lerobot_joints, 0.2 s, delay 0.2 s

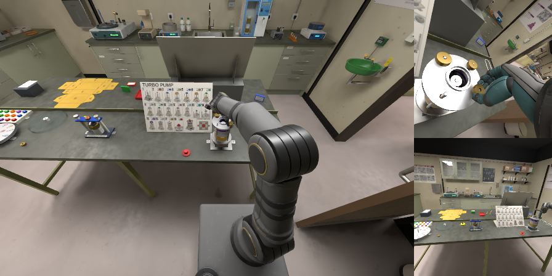R joints -20 15 -5 101 -43 52 85, 526 40 199, 3 -2 -100, 69 -72 4, 20, tips 14 24 104, 20 56 105, 5 57 105. Torso joints 570. Base. Head 0 50. Camera 17 159 687, 64 0 -77, 0 -100 0
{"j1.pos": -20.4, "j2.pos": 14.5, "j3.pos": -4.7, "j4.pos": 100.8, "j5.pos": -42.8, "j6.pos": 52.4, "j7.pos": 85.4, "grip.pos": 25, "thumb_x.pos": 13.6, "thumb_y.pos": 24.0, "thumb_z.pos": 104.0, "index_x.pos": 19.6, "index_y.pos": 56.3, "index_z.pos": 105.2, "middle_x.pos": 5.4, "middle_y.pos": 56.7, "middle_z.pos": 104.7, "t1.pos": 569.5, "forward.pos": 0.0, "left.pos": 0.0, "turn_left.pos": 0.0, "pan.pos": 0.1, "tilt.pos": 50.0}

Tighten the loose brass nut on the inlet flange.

{"j1.pos": -25.1, "j2.pos": 40.3, "j3.pos": -12.4, "j4.pos": 63.7, "j5.pos": -27.3, "j6.pos": 95.8, "j7.pos": 118.4, "grip.pos": 6, "thumb_x.pos": 13.7, "thumb_y.pos": 38.6, "thumb_z.pos": 100.1, "index_x.pos": 19.6, "index_y.pos": 49.6, "index_z.pos": 103.1, "middle_x.pos": 5.4, "middle_y.pos": 48.6, "middle_z.pos": 102.5, "t1.pos": 570.0, "forward.pos": 0.0, "left.pos": 0.0, "turn_left.pos": 0.0, "pan.pos": 0.1, "tilt.pos": 50.0}
